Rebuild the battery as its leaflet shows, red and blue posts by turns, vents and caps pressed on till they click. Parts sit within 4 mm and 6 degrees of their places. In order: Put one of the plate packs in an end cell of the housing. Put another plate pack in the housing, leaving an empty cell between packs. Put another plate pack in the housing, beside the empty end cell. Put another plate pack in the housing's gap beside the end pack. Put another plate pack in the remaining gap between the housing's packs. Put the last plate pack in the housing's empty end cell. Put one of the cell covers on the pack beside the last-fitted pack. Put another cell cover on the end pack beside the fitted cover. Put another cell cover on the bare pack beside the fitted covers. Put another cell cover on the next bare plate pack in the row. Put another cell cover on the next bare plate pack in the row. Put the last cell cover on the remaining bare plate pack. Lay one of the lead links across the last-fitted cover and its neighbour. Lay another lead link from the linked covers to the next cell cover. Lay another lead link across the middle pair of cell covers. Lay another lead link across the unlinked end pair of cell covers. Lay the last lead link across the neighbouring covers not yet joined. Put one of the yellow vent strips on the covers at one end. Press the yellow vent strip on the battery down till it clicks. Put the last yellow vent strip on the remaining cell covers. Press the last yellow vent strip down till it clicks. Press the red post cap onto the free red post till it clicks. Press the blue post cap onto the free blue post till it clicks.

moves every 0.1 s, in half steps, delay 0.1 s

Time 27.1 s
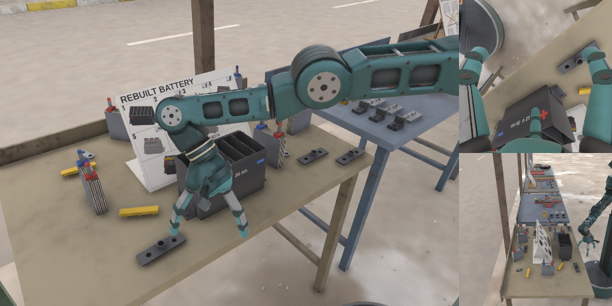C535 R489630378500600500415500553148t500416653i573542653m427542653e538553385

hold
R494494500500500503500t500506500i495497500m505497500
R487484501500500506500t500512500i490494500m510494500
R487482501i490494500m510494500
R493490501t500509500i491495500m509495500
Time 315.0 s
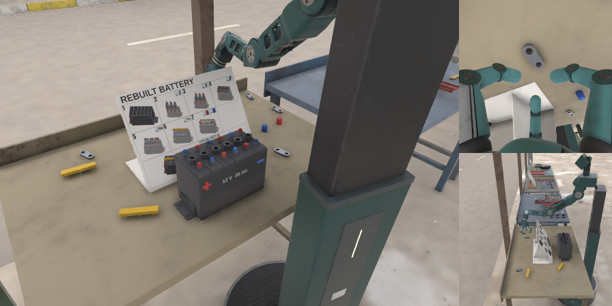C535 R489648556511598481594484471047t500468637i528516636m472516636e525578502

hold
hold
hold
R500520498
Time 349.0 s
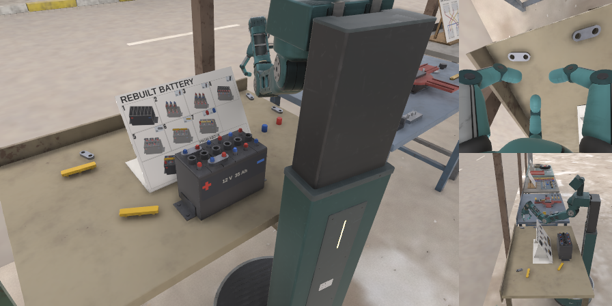C535 R529635595500600503484503401046t500469637i527516637m473516637e533612520

R489548541
R488548542
R489542534500500500500
R491530525
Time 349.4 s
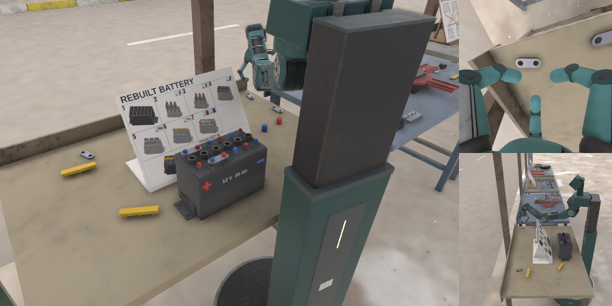C535 R526644603500600501484501401047t500469637i528516637m472516637e532607522

R496514514
hold
hold
R500500500
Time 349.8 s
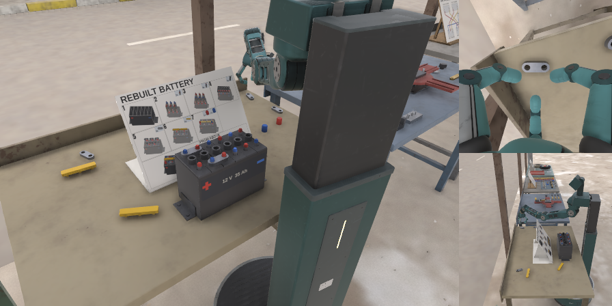C535 R525648607500600501485501401047t500469637i528516637m472516637e531603524

hold
R500504500
R500518500
R500538500499500502500
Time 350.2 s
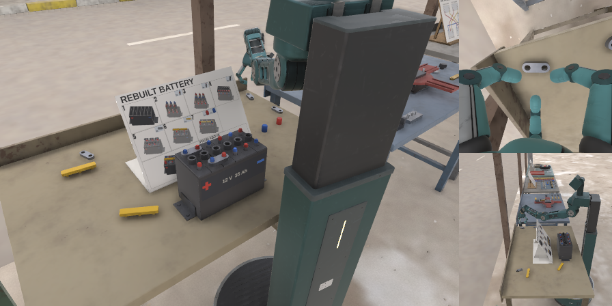C535 R525649607500600502484502401047t500469637i528516637m472516637e531603524

R499554502
R501560502
R500556500
R500548500
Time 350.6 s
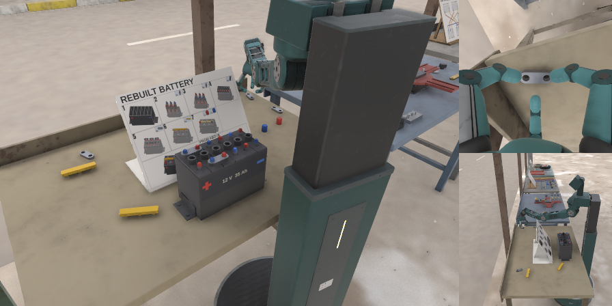C535 R525660607499600501484501401047t500469637i528516637m472516637e532604523

R500534500
R500522500
R500512500
hold
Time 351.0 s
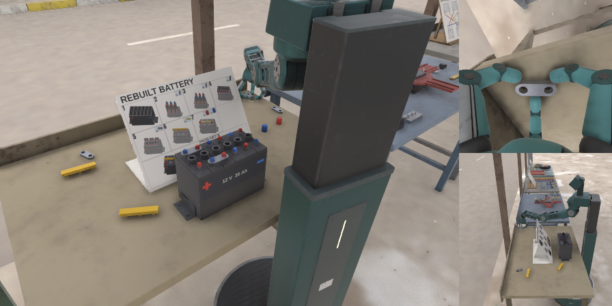C535 R525667607499600501484501401046t500469637i527516636m473516637e532605523

hold
Rt500502500i498499500m502499500
Rt500504500i496498500m504497500
hold
Rt500506499i496498500m504498500
Ri496498500m504498500
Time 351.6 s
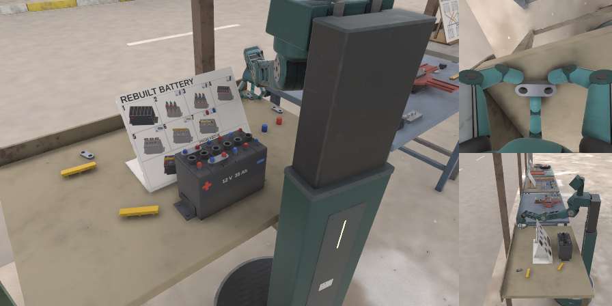C535 R525667607499600501484501401040t500472637i525514636m476514636e532605523

Rt500504500i496498501m504498500
Ri496498500m499500500
Rt500498500i500500501m501500500
Rt500501498i497498498m504498497
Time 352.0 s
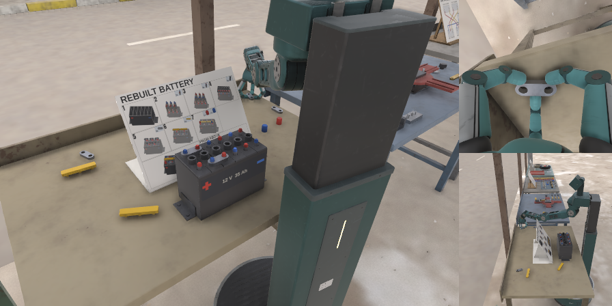C535 R525667607499600501484501401033t500476637i521512636m477513637e532605523

Rt500503497i494497496m508495496
R500500500t500505497i492496495m510494495
R500488500m509495496
R500476500i495497497
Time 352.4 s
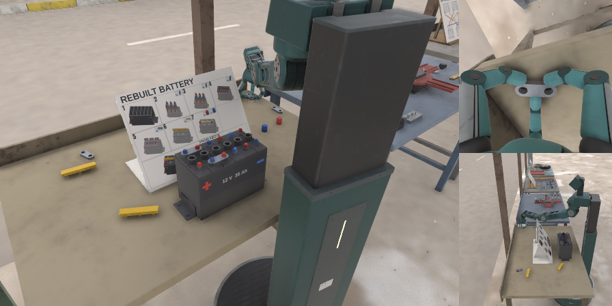C535 R525667607499600501484501401031t500476635i519511635m478513636e532605523

R500464492500504500500m509495495
R502460478500508500500
R504472454500516500500
R505490435500522500500
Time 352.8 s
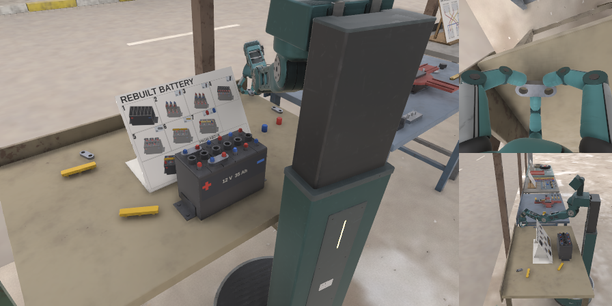C535 R526660604499600502480502402030t500476635i518511635m478513636e532609521

R506500439498520499500i496498498
R506500456498516499500
R502500476
R500500492
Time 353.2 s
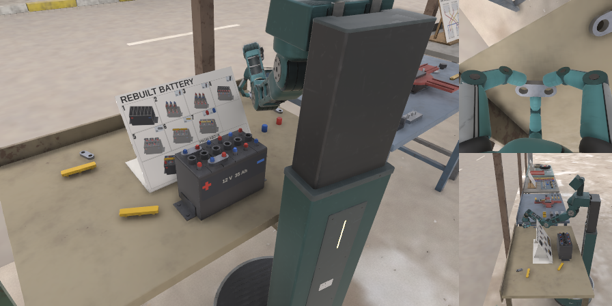C535 R527659592500600502467502406030t500476635i518511635m478513636e531622513

hold
hold
R500498500
R500490500e500490500
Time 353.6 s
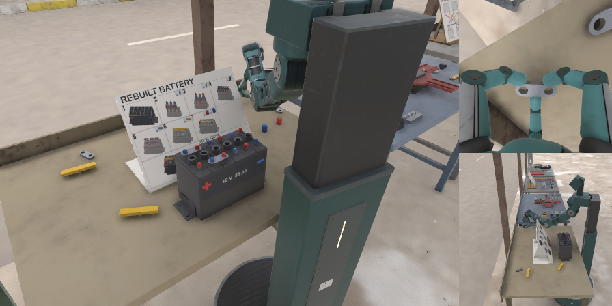C535 R527659592500600501467501406030t500476635i518511635m478513636e531623512

R500480500e500478500
R500470500e500468500
R501462498e500462500
R501454498i496499498m509494495e500456500
